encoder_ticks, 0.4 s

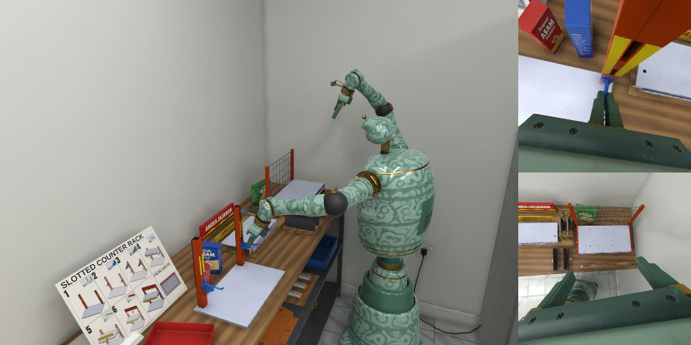R joints 155 25 -85 77 -126 145 -27, 415 -142 599, 49 0 -87, 38 -90 21, 110. L joints 59 106 -67 104 102 -55 -147, 400 607 134, 45 12 -89, 25 -97 -1, 4. Torso joints 321. Base. Camera -520 1585 900, 62 -72 -31, -76 -65 -3
3810,2335,1080,2923,618,3700,1741,110,2717,3249,1288,3228,3205,1421,377,4,321,0,0,2048

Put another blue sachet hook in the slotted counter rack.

3809,2334,1080,2921,618,3699,1740,110,2713,3241,1281,3221,3192,1436,377,0,321,0,0,2048
